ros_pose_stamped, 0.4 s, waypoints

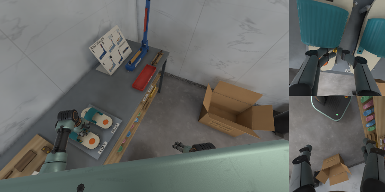R 165 -238 956, 6 0 -100, 85 53 5, 126, tips 0 -75 146, 12 74 147, -12 74 147. L 405 345 879, 0 0 -100, 90 -44 0, 1, tips 0 9 146, 12 -11 146, -12 -9 146. Base. Camera 120 -8 1678, 54 -7 -84, -13 -99 0
right_pose: {position: {x: 0.1647, y: -0.2377, z: 0.9562}, orientation: {x: 0.484, y: 0.874, z: 0.015, w: 0.027}}
right_gripper: {position: 0.1261}
right_thumb: {thumb_x: 0.0000, thumb_y: -0.0749, thumb_z: 0.1456}
right_index: {index_x: 0.0115, index_y: 0.0737, index_z: 0.1467}
right_middle: {middle_x: -0.0115, middle_y: 0.0737, middle_z: 0.1467}
left_pose: {position: {x: 0.4047, y: 0.3451, z: 0.8786}, orientation: {x: -0.849, y: -0.529, z: 0.000, w: 0.001}}
left_gripper: {position: 0.0014}
left_thumb: {thumb_x: 0.0000, thumb_y: 0.0087, thumb_z: 0.1457}
left_index: {index_x: 0.0115, index_y: -0.0105, index_z: 0.1464}
left_middle: {middle_x: -0.0115, middle_y: -0.0090, middle_z: 0.1463}
base: {forward: 0.0000, left: 0.0000, turn_left: 0.000}

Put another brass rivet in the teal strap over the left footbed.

right_pose: {position: {x: 0.1648, y: -0.2376, z: 0.9562}, orientation: {x: 0.484, y: 0.874, z: 0.015, w: 0.027}}
right_index: {index_x: 0.0115, index_y: 0.0736, index_z: 0.1468}
right_middle: {middle_x: -0.0115, middle_y: 0.0736, middle_z: 0.1468}
left_pose: {position: {x: 0.4042, y: 0.3443, z: 0.8695}, orientation: {x: -0.849, y: -0.529, z: 0.000, w: 0.000}}
left_gripper: {position: 0.0000}
left_thumb: {thumb_x: 0.0000, thumb_y: 0.0006, thumb_z: 0.1424}
left_index: {index_x: 0.0115, index_y: -0.0026, index_z: 0.1435}
left_middle: {middle_x: -0.0115, middle_y: -0.0043, middle_z: 0.1439}
base: {forward: -0.0001, left: 0.0001, turn_left: 0.000}
